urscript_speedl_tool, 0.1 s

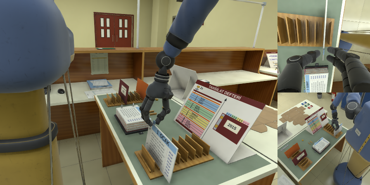R 75 361 674, -13 99 -5, -92 -13 -38, 19, tips 0 -22 177, 15 20 178, -15 20 179. Base. Camera 1333, 1 33 94, 100 -3 0

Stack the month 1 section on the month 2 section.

speedl(in_tool([0.002, 0.003, 0.003, 0.00, 0.00, 0.00]), a=5)
rq_move(223)
set_thumb([0.000, 0.000, 0.000])
set_index([0.000, 0.000, 0.000])
set_middle([0.000, 0.000, 0.000])
set_base([-0.001, 0.000, -0.01])
